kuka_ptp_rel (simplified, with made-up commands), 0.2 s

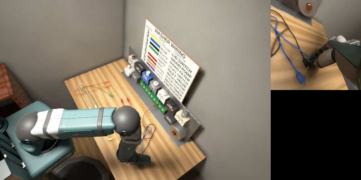R joints 43 69 117 -42 5, 396 -288 22, 3 5 -100, 68 -73 -2, 0, tips 15 37 124, 16 59 125, 7 44 64. Torso joints 860. Base. Camera 110 -425 1134, 44 40 -80, 73 -68 7

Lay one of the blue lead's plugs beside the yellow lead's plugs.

PTP_REL {A1 -0.25, A2 -5.03, A3 3.08, A4 4.09, A5 9.64}
GRIP(0.6)
SET_middle({middle_x 0.0, middle_y 1.0, middle_z -0.7})
